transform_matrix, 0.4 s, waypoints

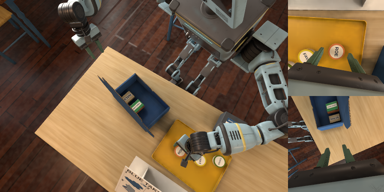R 590 -266 259, 1 30 -95, 100 -1 0, 40. L 602 334 57, 22 -1 -98, -2 -100 1, 77. Base. Camera 734 229 946, -21 -25 -94, -72 69 -2
right matrix: 0.012 1.000 0.006 0.590 0.954 -0.013 0.300 -0.266 0.300 0.002 -0.954 0.259; gripper: 0.040
left matrix: 0.976 -0.019 0.218 0.602 -0.017 -1.000 -0.011 0.334 0.218 0.007 -0.976 0.057; gripper: 0.077
base: 0.000 0.000 0.000

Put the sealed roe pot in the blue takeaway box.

right matrix: 0.015 1.000 0.008 0.590 0.954 -0.016 0.298 -0.266 0.298 0.003 -0.954 0.259
left matrix: 0.976 -0.023 0.218 0.603 -0.018 -1.000 -0.022 0.333 0.219 0.018 -0.976 0.024; gripper: 0.082
